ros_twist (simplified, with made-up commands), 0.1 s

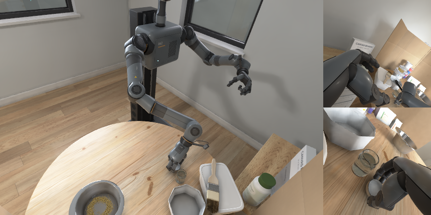R 632 -375 21, -1 -1 -100, 0 -100 1, 43, tips 17 16 124, 26 76 125, 6 76 124, -13 42 57. L 614 69 316, -10 -93 -34, -99 14 -7, 69, tips 17 -4 124, 28 -90 125, 6 -90 125, -13 -40 67. Camera 904 -822 846, -52 55 -65, 68 73 8

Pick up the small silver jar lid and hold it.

right_twist: {linear: {x: -0.010, y: 0.016, z: 0.124}, angular: {x: 0.09, y: -0.04, z: 0.08}}
right_gripper: {position: 0.029}
right_thumb: {thumb_x: 0.000, thumb_y: 0.000, thumb_z: 0.000}
right_index: {index_x: 0.000, index_y: 0.000, index_z: 0.000}
right_middle: {middle_x: 0.000, middle_y: 0.000, middle_z: 0.000}
right_ring: {ring_x: 0.000, ring_y: 0.000, ring_z: 0.000}
left_twist: {linear: {x: -0.025, y: -0.042, z: -0.054}, angular: {x: -0.14, y: 0.49, z: -0.06}}
left_gripper: {position: 0.070}
left_thumb: {thumb_x: 0.000, thumb_y: 0.000, thumb_z: 0.000}
left_index: {index_x: 0.000, index_y: 0.000, index_z: 0.000}
left_middle: {middle_x: 0.000, middle_y: 0.000, middle_z: 0.000}
left_ring: {ring_x: 0.000, ring_y: 0.000, ring_z: 0.000}
